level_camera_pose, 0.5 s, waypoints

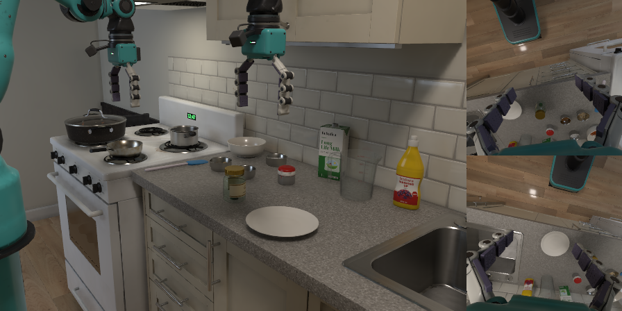R 59 149 875, 0 100 0, -60 0 80, 116. L -297 183 1171, 0 100 0, -60 0 80, 116. Camera 507, 0 27 96, 100 0 0
R515537469500600500440500580116 L426546543500600500440500580116

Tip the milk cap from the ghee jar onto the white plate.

R515551469500600500440500580116 L426559543
